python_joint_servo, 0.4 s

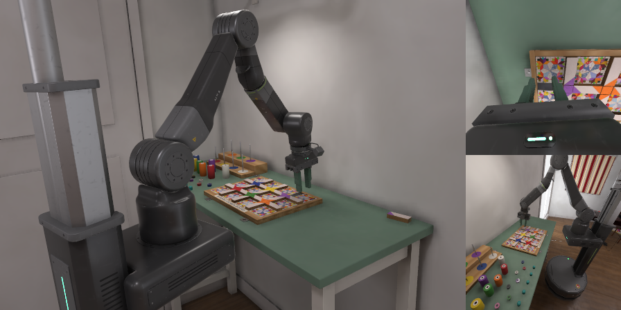R joints 0 50 86 -1 39 103, 592 -71 53, 9 -1 -100, -97 22 -9, 34. Torso joints 475. Base. Camera -456 -707 478, 72 66 -24, 66 -75 -6
arm.servo_j([0.007, 0.873, 1.502, -0.017, 0.679, 1.797])
arm.gripper.move(0.034)
torso.move(0.475)
base.move(0.000, 0.000, 0.000)

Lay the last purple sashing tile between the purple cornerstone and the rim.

arm.servo_j([0.233, 0.906, 1.424, 0.015, 0.667, 1.503])
